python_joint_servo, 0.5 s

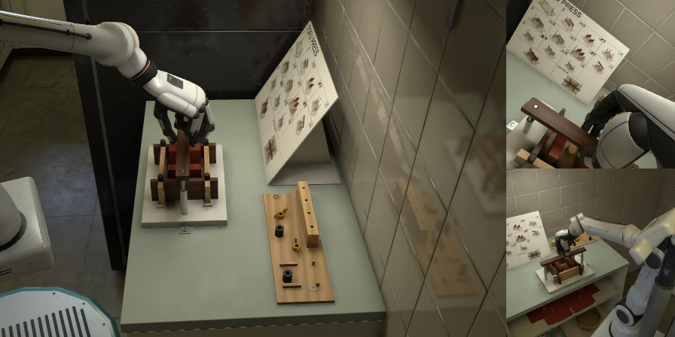R joints 10 -16 121 -19 45 3, 538 -75 156, 1 3 -100, 94 -34 0, 25, tips 21 41 176, 33 86 178, 9 86 177, -14 61 80, -31 60 73. Torso joints 404. Base. Camera 204 -1141 950, 34 70 -62, 91 -41 3
arm.servo_j([0.167, -0.275, 2.109, -0.337, 0.782, 0.059])
arm.gripper.move(0.025)
arm.move_thumb(0.021, 0.041, 0.176)
arm.move_index(0.033, 0.086, 0.178)
arm.move_middle(0.009, 0.086, 0.177)
arm.move_ring(-0.014, 0.061, 0.080)
arm.move_little(-0.031, 0.060, 0.073)
torso.move(0.404)
base.move(0.000, 0.000, 0.000)

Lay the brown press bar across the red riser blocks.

arm.servo_j([0.167, -0.268, 2.126, -0.334, 0.755, 0.073])
arm.gripper.move(0.010)
arm.move_thumb(0.023, 0.061, 0.170)
arm.move_index(0.032, 0.077, 0.175)
arm.move_middle(0.009, 0.078, 0.174)
arm.move_ring(-0.014, 0.062, 0.079)
